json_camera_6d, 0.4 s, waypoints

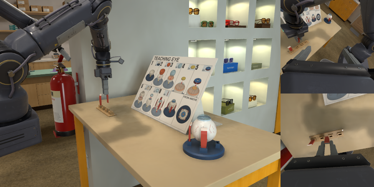R -170 -9 1077, 4 98 22, 38 19 -91, 16. L -360 -170 965, 66 64 -38, -42 -11 -90, 110. Base. Camera 1103, -3 -98 -22
{"right": {"position": [-0.170, -0.009, 1.077], "rotation": [0.925, -0.115, 0.361, 0.377, 0.189, -0.907], "gripper": 0.016}, "left": {"position": [-0.360, -0.170, 0.965], "rotation": [0.621, -0.759, -0.196, -0.418, -0.109, -0.902], "gripper": 0.110}, "base": [0.000, 0.000, 0.000]}

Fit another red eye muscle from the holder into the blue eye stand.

{"right": {"position": [-0.094, -0.026, 1.017], "rotation": [0.997, -0.018, -0.072, -0.067, 0.216, -0.974], "gripper": 0.010}, "left": {"position": [-0.360, -0.170, 0.965], "rotation": [0.621, -0.759, -0.196, -0.418, -0.109, -0.902], "gripper": 0.110}, "base": [0.000, 0.000, 0.000]}
